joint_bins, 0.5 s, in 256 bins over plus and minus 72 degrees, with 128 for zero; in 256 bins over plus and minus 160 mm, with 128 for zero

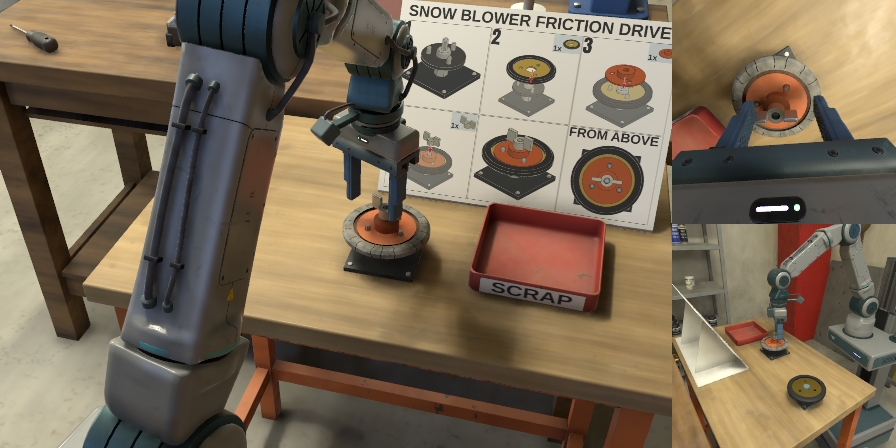R joints 2 24 9 101 -4 56 22, 556 43 101, 0 1 -100, 24 97 1, 64. Torso joints 458. Camera -225 -336 718, 69 39 -60, 48 -88 -2

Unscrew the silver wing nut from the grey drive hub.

129 132 127 125 128 128 126 147 128
